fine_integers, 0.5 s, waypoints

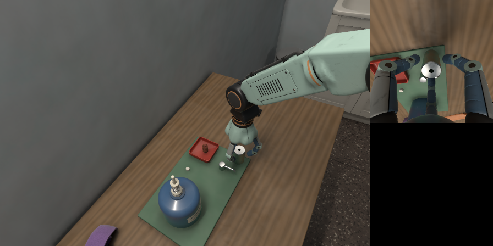R 413 -303 61, 1 0 -100, -54 84 0, 51, tips 0 -34 147, 29 17 147, -29 17 147. Camera 397 159 706, 26 -63 -73, -96 -26 -12
41318,-30287,6094,-8770,30106,-5,5124,0,-3372,14670,2902,1693,14680,-2889,1703,14651

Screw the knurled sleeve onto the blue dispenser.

41312,-30276,6017,-8758,30183,-33,3990,0,-2763,14671,2402,1393,14680,-2489,1404,14651
